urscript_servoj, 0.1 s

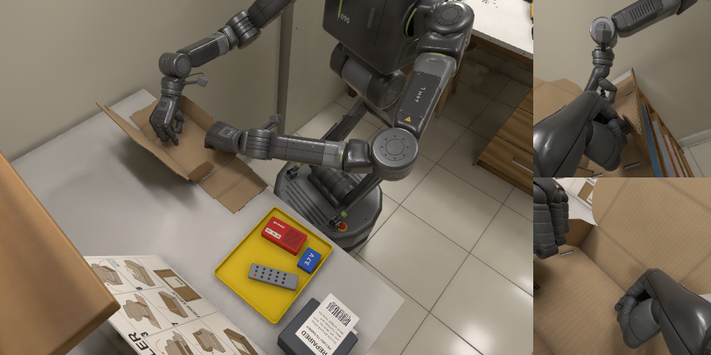R joints 43 22 -33 71 55 -58 -10, 605 -134 845, 2 21 -98, 85 50 13, 0, tips 21 44 80, 17 50 125, 6 43 74, -10 40 66, -22 39 60. L joints 65 29 -84 81 107 -29 -42, 508 -27 872, 6 -37 -93, -32 87 -37, 0, tips 21 -44 81, 17 -48 125, 6 -43 74, -10 -40 66, -22 -39 60. Torso joints 320. Base. Camera 786 615 1664, -33 -48 -81, -83 56 1
servoj([0.7569, 0.3881, -0.5682, 1.2464, 0.9560, -1.0112, -0.1821]) # right
rq_move(255) # right
set_thumb([0.021, 0.044, 0.080]) # right
set_index([0.017, 0.050, 0.125]) # right
set_middle([0.006, 0.043, 0.074]) # right
set_ring([-0.010, 0.040, 0.066]) # right
set_little([-0.022, 0.039, 0.060]) # right
servoj([1.1426, 0.5103, -1.4635, 1.4219, 1.8737, -0.5046, -0.7257]) # left
rq_move(255) # left
set_thumb([0.021, -0.044, 0.081]) # left
set_index([0.017, -0.048, 0.125]) # left
set_middle([0.006, -0.043, 0.074]) # left
set_ring([-0.010, -0.040, 0.066]) # left
set_little([-0.022, -0.039, 0.060]) # left
set_torso([0.320])
set_base([0.000, 0.000, 0.0000])

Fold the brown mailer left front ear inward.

servoj([0.7502, 0.3841, -0.5750, 1.2269, 0.9537, -1.0111, -0.1894]) # right
set_thumb([0.021, 0.044, 0.081]) # right
set_index([0.016, 0.056, 0.126]) # right
set_middle([0.007, 0.044, 0.074]) # right
servoj([1.1564, 0.4817, -1.4972, 1.4187, 1.8458, -0.5022, -0.6479]) # left
set_index([0.017, -0.049, 0.125]) # left
